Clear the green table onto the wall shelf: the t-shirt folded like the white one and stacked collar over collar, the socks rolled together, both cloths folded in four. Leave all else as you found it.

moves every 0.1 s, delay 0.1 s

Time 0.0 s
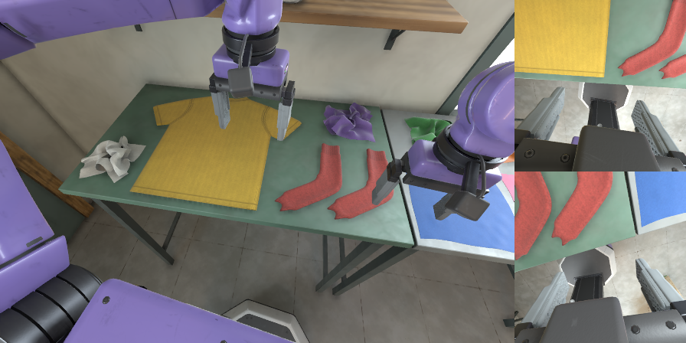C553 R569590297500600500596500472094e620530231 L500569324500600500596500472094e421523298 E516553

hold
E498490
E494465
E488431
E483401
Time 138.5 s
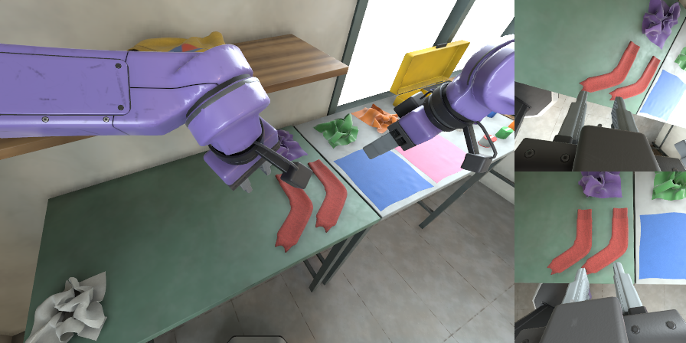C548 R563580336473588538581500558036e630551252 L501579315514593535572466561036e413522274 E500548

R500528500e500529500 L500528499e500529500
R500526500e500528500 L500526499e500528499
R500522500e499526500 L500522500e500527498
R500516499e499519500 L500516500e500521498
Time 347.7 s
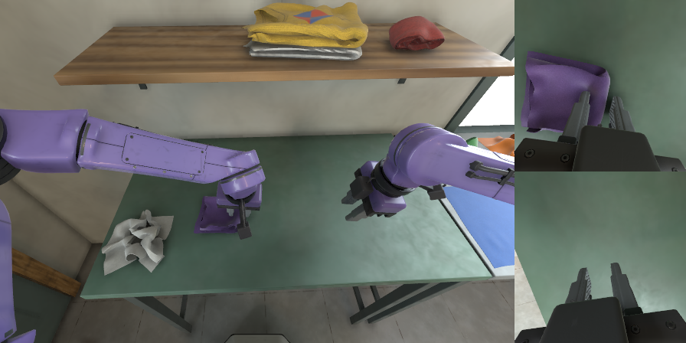C548 R554611318483597517497483598030e630555257 L490629328493597523600508498030e421541294 E500548

hold
hold
L499502500
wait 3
L499502500500500501493
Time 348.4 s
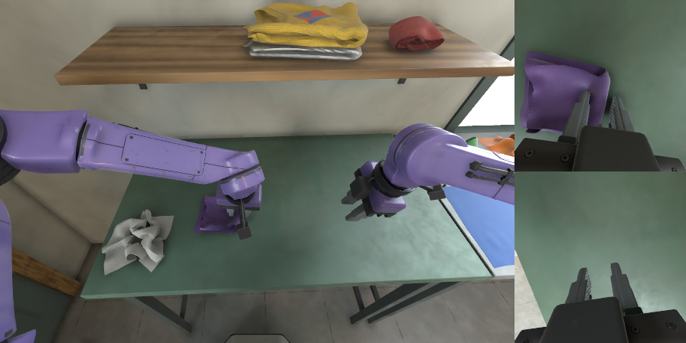C548 R554611318483597517497483598030e630555257 L490629328493597523600508498030e421541294 E500548

L497502500499500503500
L494502500499500503490
L493501500499500503500
L491501500500500502493
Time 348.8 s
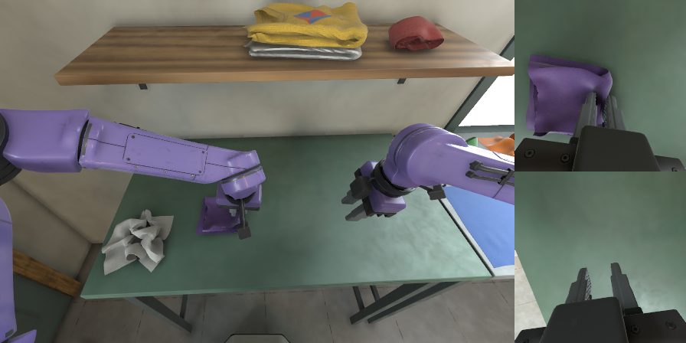C548 R554611318483597517497483598030e630555257 L489629328491597522599510498014e421540294 E500548

L489502500500500501493
L490502500
hold
hold
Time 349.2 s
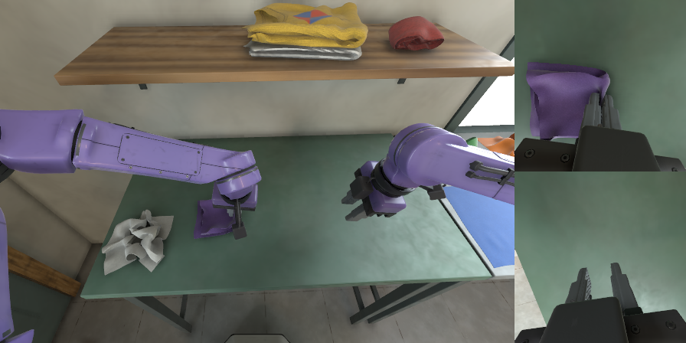C548 R554611318483597517497483598030e630555257 L486629328490597522599511498006e419540293 E500548

hold
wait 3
L498491500501500503500
L497480499502500505500
L494467498502500506495
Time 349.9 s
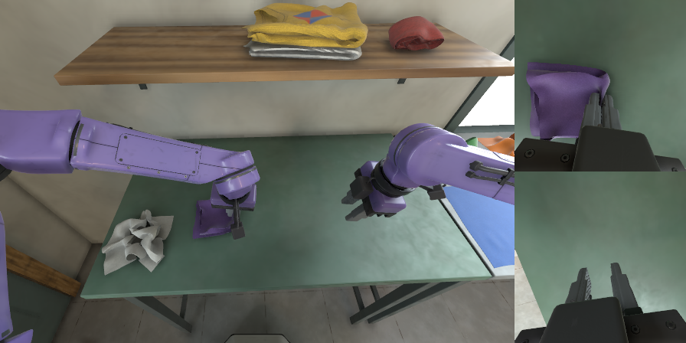C549 R554611318483597517497483598030e630555257 L486628328489597523599512498004e420539292 E500548

L491459496503500505500
L484456495502501504500
L478456494502501502500
L472458493502501501500
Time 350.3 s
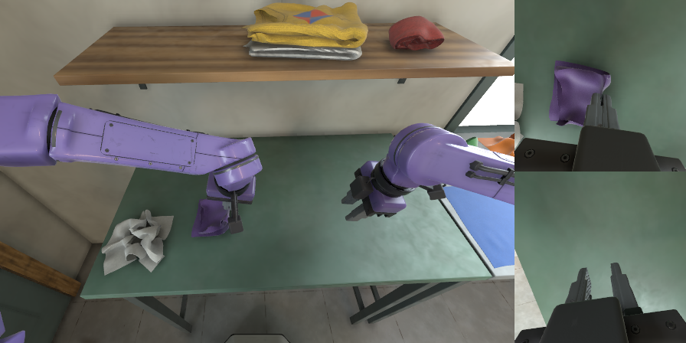C548 R554611318483597517497483598030e630555257 L483616327484595525599517498002e417532286 E500548

L469459493502501500500
L468459493502501500500
L468459493502501499500
L468459493503501498500
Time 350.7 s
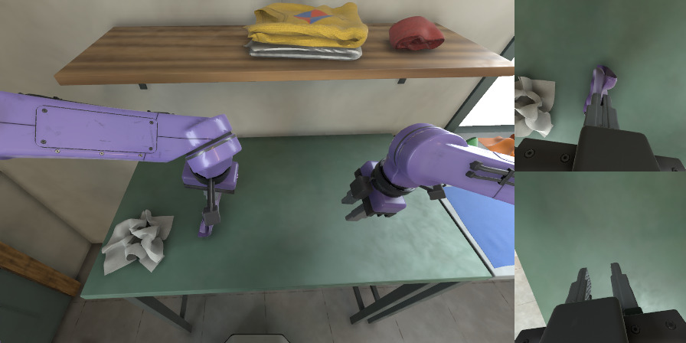C548 R554611318483597517497483598030e630555257 L474603325485595528599517497002e406528276 E500548

L468459493503501497500
L469459494504502497500
L469460494504502497500
L472463495503501497500
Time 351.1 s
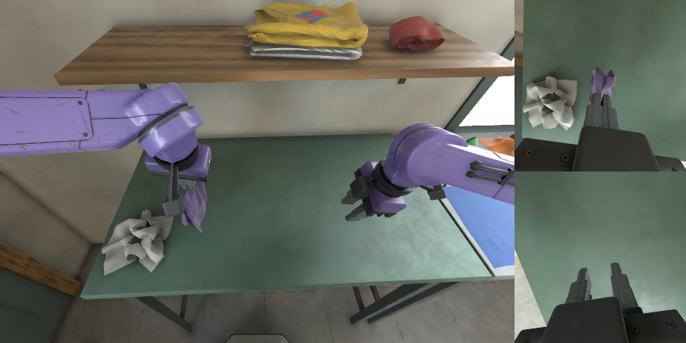C548 R554611318483597517497483598030e630555257 L464590323489594532599514496002e396528265 E500548

L476469495503501497500
L484479497
L491489498
hold
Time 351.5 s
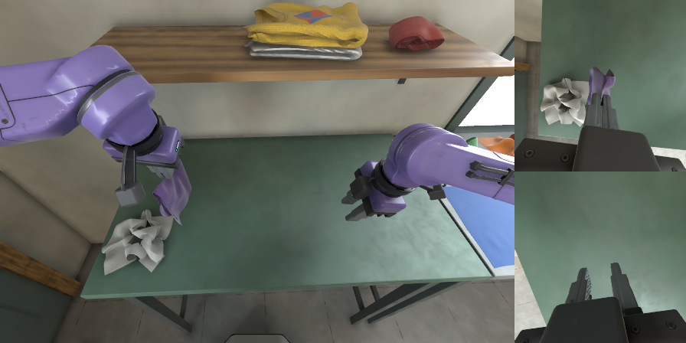C548 R555611318483597517497483598030e630555257 L457581321492593535599511495002e390530258 E500548

hold
hold
hold
hold
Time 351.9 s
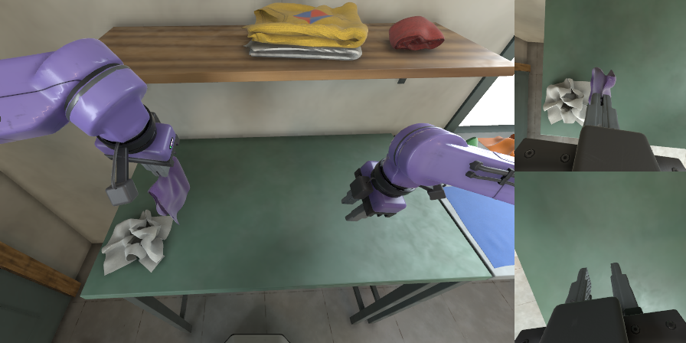C549 R554611318483597517497483598030e630555257 L456581321492593535599511495002e390530258 E500548

hold
hold
hold
hold
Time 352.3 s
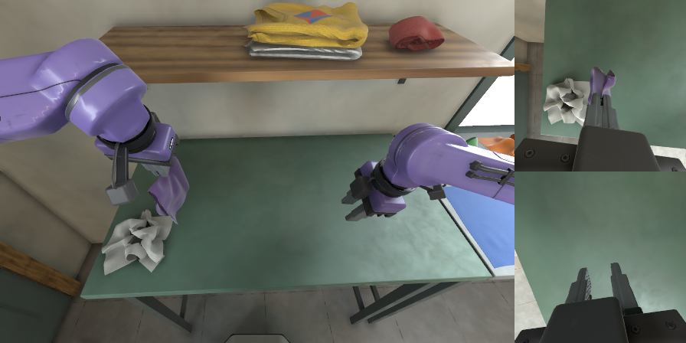C548 R554611318483597517497483598030e630555257 L456581321492593535599511495002e390530258 E500548

hold
L500499500
R500497500e501501500 L500496500e500497500
R500492500e501496500 L500492500e500492500
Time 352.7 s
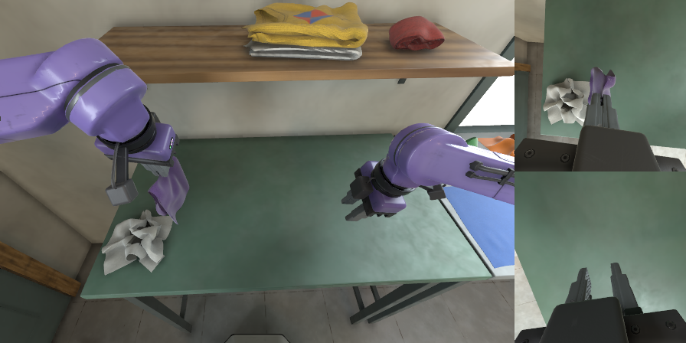C548 R554611318483597517497483598030e630555257 L456581321492593535599511495002e390530258 E500548

R500485500e501489500 L500485500e500485500
R500479500e501480500 L500479500e500479501
R500473500e500474499 L500473500e500474500
R500467500e500471499 L500468500e501471499
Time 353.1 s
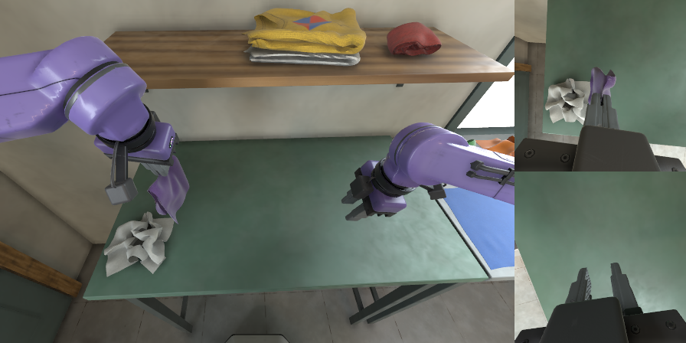C549 R554611318483597517497483598030e630556257 L456580321492593535599511495002e390530258 E500548

R500466500e500471499 L500467500e501471499
R500468500e500471499 L500468499e501471499
R500472500e500472499 L500471499e500472500
R500473500e500472499 L500472500e500472500
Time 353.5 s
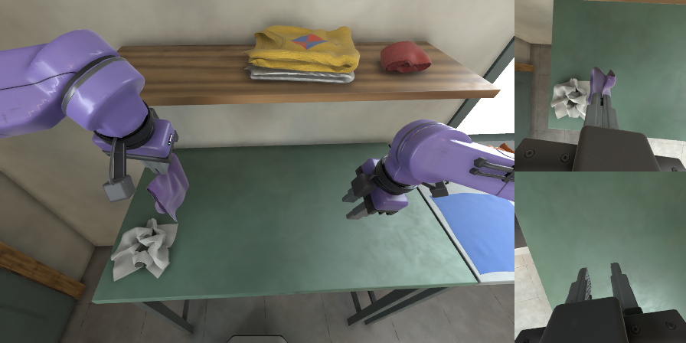C548 R555609318483597517497483598030e630554257 L456579321492593535599511495002e390528257 E500548

R500473500e500473499 L500474500e500473501
R499472500e500473499 L500472500e500472500
R499472499e500473499 L500473500e500472500
R500473500e500473499 L500473500e500472500
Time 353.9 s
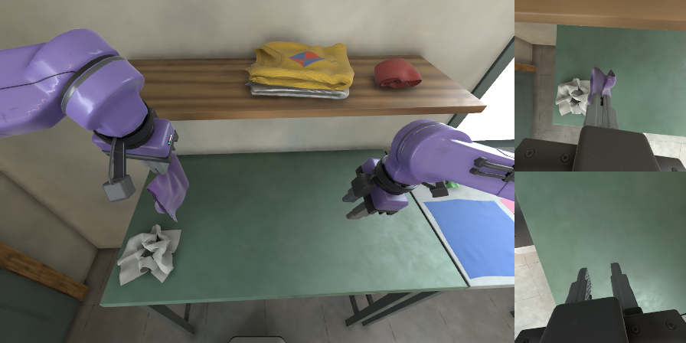C548 R554609318483597517497483598030e630554257 L456579321492593535599511495002e390528257 E500548

R500474500e501473499 L500474500e500473501
R500472500e500473499 L500472500e500472500
R500472500e500473499 L500472500e500472500
R500473500e500473499 L500472500e500472500
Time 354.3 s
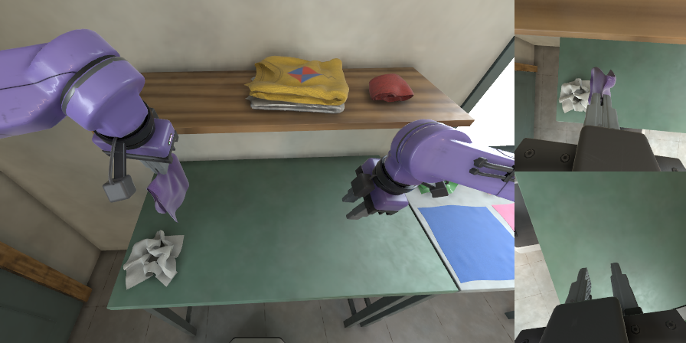C548 R554609318483597517497483598030e630555257 L456579321492593535599511495002e390529257 E500548

R500472500e500472499 L500472500e500473500
R500473500e500473499 L500473500e500473500
R500474500e500474500 L500475500e499474501
R500473500e501473500 L500473500e500473500
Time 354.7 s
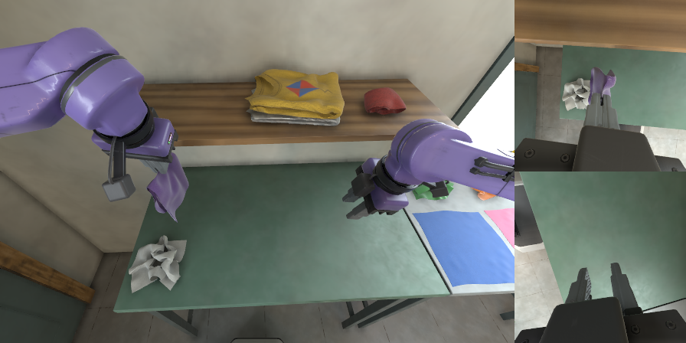C548 R554609318483597517497483598030e630554257 L456578321492593535599511495002e390528257 E500548

R500474500e501473500 L500473500e499473500
R500473500e500472499 L500473500e500472500
R500473500e500473499 L500473499e500472500
R500472500e500473499 L500473499e500472500
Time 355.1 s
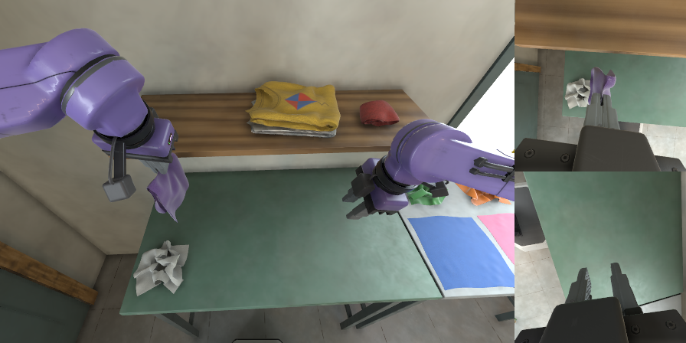C548 R555610318483597517497483598030e630554257 L456579321492593535599511495002e390528257 E500548

R500473500e500473500 L500473500e500473500
R500476500e501474500 L500476500e499474501
R500481500e501477500 L500481500e499477502
R499488499e501484500 L500488500e499484502
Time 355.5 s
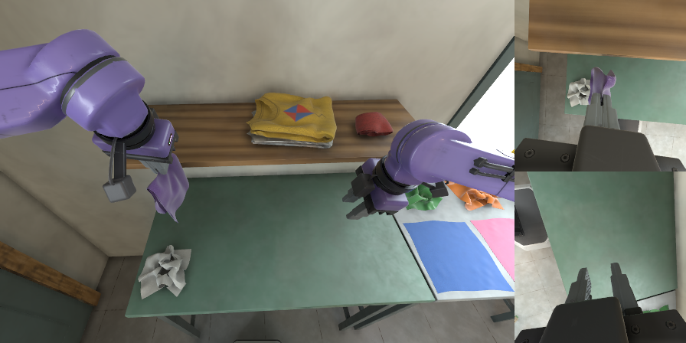C548 R555610318483597517497483598030e630555257 L456579321492593535599511495002e390529258 E500548

Re501491500
hold
hold
hold
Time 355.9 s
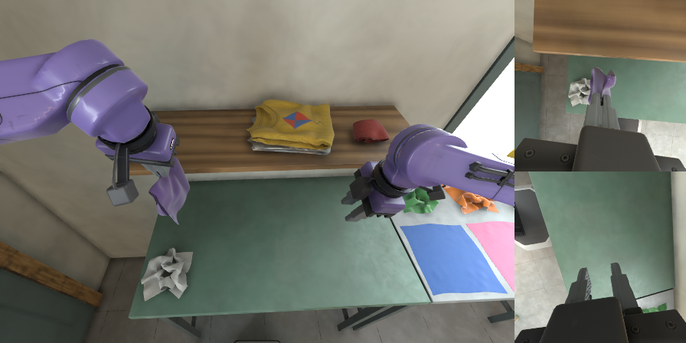C548 R554612318483597517497483598030e630556257 L456581321492593535599511495002e390530258 E500548

hold
L500492501500498499500
L500485504500496499500e502499502
L500475508500493498500e505498505
L500470512501491498500e508495506
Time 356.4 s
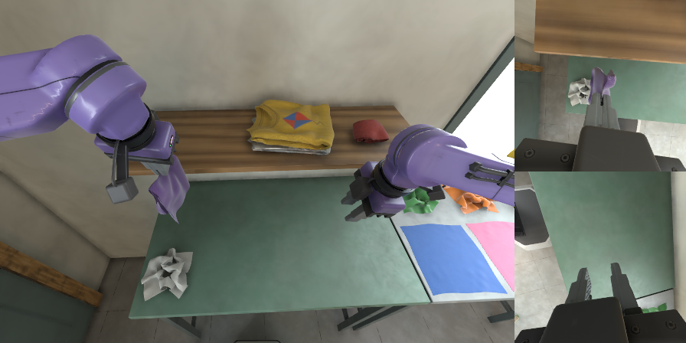C548 R554611318483597517497483598030e630556257 L456579322492593535599510496002e390530258 E500548

L500470517501490498500
L499474521501489498500
L498481526501491498500
L497486531501493498500
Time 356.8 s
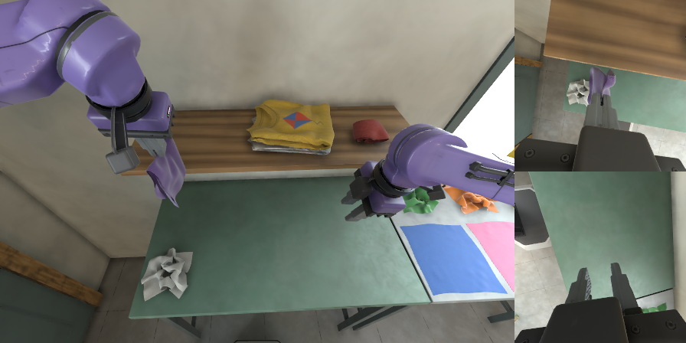C548 R554611318483597517497483598030e630556257 L456570327490593534599508508002e394527261 E500548

L495490537501495499500
L493492541501495499500
L493494543501496499500
L493496544501496499500
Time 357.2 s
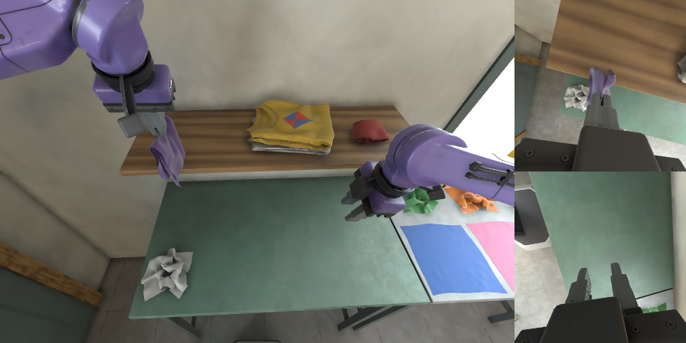C548 R554611318483597517497483598030e630556257 L455567337489593534599506513002e397526264 E500548

L493499545500497499500
L493501546500497500500
L494503547500497500500
L494504546
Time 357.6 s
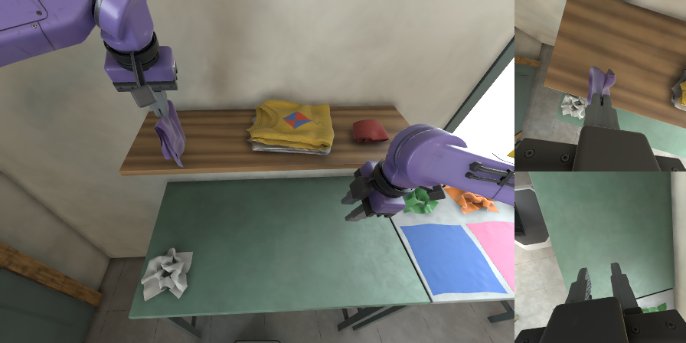C548 R554611318483597517497483598030e630556257 L452566352489594533598505518002e405526273 E500548

L496505540500498500500
L498508532
L507515523499501502500
L517522515499504505500
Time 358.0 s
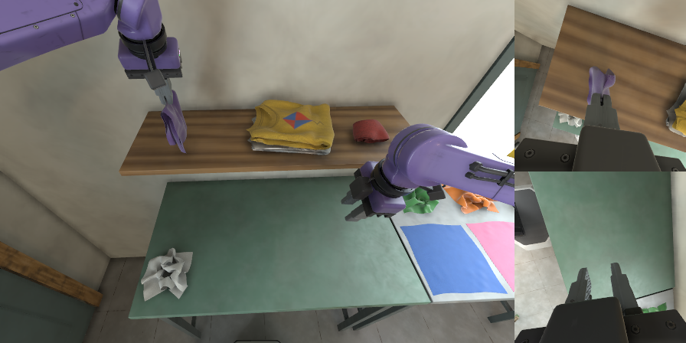C549 R554611318483597517497483598030e630556257 L451568364488594532598506520002e411528279 E500548

L525527508499506507500
L529528504499506507500
R501500500 L531528501499506507500
L532527501499506507500
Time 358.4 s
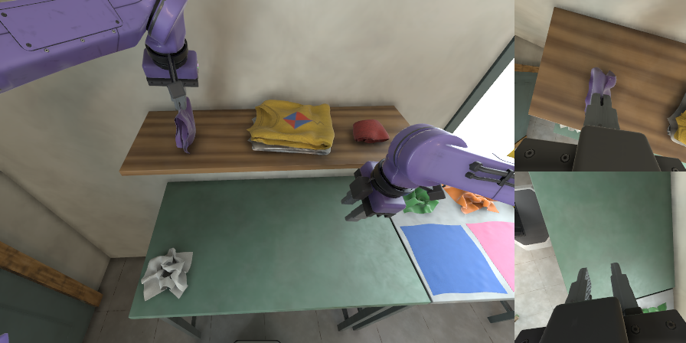C549 R554611318483597517497483598030e630556257 L457575367484594532598512515002e415529283 E500548

L531528500499505507500
L531527500499504506500
L531528500498504505500
L531527501498504505500
